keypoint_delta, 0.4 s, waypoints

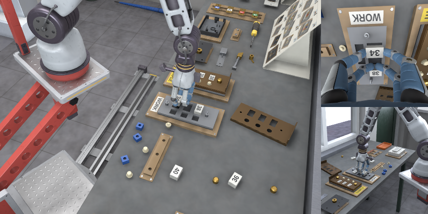R 88 774 775, 1 100 -1, 38 1 93, 35, tips 18 -24 146, 18 26 146, -18 8 141, -18 -8 141. Base. Camera 830, 1 72 69, 100 -1 0

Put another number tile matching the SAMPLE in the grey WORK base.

R499503502505501514494501487t500513496i500482495m500500500r500500500 B500500500
